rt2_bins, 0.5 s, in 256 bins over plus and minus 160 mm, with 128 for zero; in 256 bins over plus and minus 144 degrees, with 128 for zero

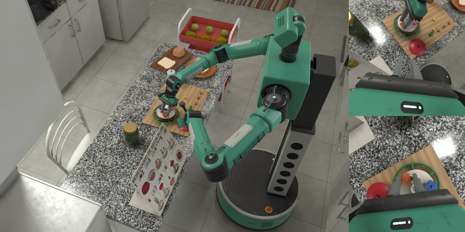R 670 37 82, 18 37 -91, 90 -43 1, 33. L 510 182 200, 35 -45 -82, -79 -62 1, 22. Base. Camera 212 1365 1647, 19 -63 -75, -96 -27 -1

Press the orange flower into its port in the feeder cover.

0 129 128 120 128 128 128 187 128 128 128 128 128 128 203 128 128 128
